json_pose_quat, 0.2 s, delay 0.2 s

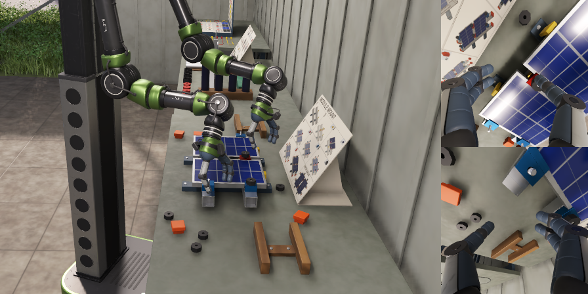R 502 -295 124, 23 -2 -97, 38 92 7, 69, tips 0 -43 146, 12 44 146, -12 42 147. L 568 39 140, 13 -3 -99, -58 -81 -5, 69, tips 0 43 145, 12 -43 146, -12 -43 146. Base. Camera 888 -1573 845, -26 87 -41, 95 31 5
{"right": {"position": [0.502, -0.295, 0.124], "rotation": [0.114, 0.196, 0.974, 0.011], "gripper": 0.069, "thumb": [0.000, -0.043, 0.146], "index": [0.012, 0.044, 0.146], "middle": [-0.012, 0.042, 0.147]}, "left": {"position": [0.568, 0.039, 0.140], "rotation": [0.004, -0.949, 0.308, -0.066], "gripper": 0.069, "thumb": [0.000, 0.043, 0.145], "index": [0.012, -0.043, 0.146], "middle": [-0.012, -0.043, 0.146]}, "base": [0.000, 0.000, 0.000]}

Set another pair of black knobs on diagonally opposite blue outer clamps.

{"right": {"position": [0.443, -0.325, 0.092], "rotation": [0.014, -0.264, 0.964, -0.004], "gripper": 0.070, "thumb": [0.000, -0.044, 0.146], "middle": [-0.012, 0.043, 0.147]}, "left": {"position": [0.585, 0.048, 0.141], "rotation": [0.002, -0.981, -0.194, -0.006], "thumb": [0.000, 0.044, 0.145]}}
